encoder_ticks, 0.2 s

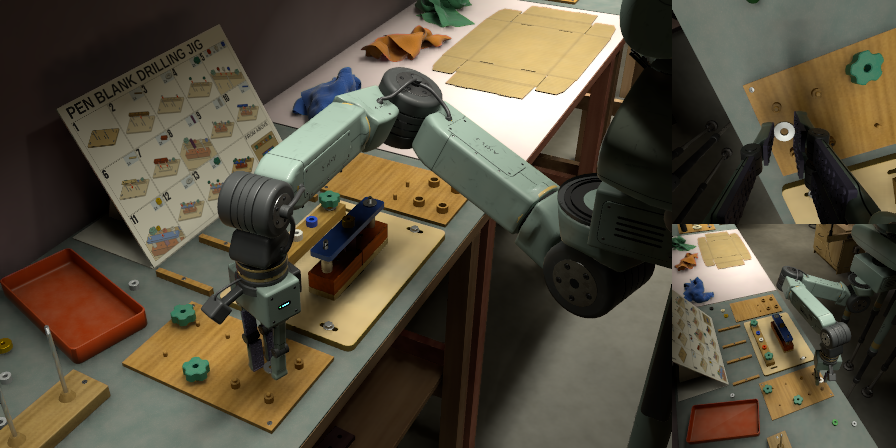R joints 17 110 -79 109 -68 93 24, 564 294 916, 0 0 -100, 94 -34 0, 21. Torso joints 583. Base. Camera 58 920 1668, 44 -70 -56, -86 -52 -3
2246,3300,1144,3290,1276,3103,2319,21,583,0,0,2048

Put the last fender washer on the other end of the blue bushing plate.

2320,3308,1189,3307,1303,3133,2278,0,583,0,0,2048
